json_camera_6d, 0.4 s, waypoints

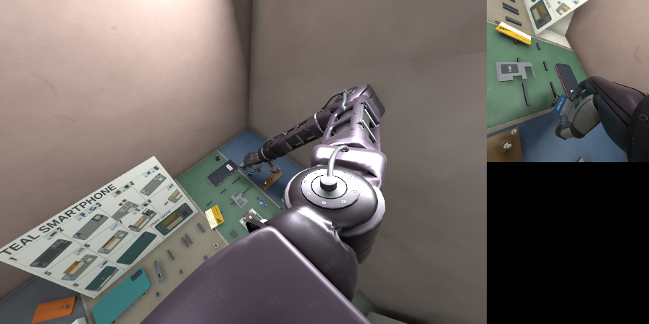R 32 39 745, 0 55 84, -99 -11 7, 18, tips 13 18 91, 14 60 91, 6 37 57, -8 35 50, -18 34 46. Base. Camera 707, 0 -55 -84
{"arm": {"position": [0.032, 0.039, 0.745], "rotation": [-0.130, 0.828, -0.546, -0.991, -0.109, 0.071], "gripper": 0.018, "thumb": [0.013, 0.018, 0.091], "index": [0.014, 0.060, 0.091], "middle": [0.006, 0.037, 0.057], "ring": [-0.008, 0.035, 0.050], "little": [-0.018, 0.034, 0.046]}, "base": [0.000, 0.000, 0.000]}

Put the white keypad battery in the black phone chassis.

{"arm": {"position": [0.033, 0.038, 0.744], "rotation": [-0.130, 0.826, -0.548, -0.992, -0.108, 0.071], "gripper": 0.015, "thumb": [0.013, 0.020, 0.090], "index": [0.014, 0.057, 0.090], "middle": [0.006, 0.037, 0.056], "ring": [-0.008, 0.035, 0.050], "little": [-0.018, 0.034, 0.045]}, "base": [0.000, 0.000, 0.000]}
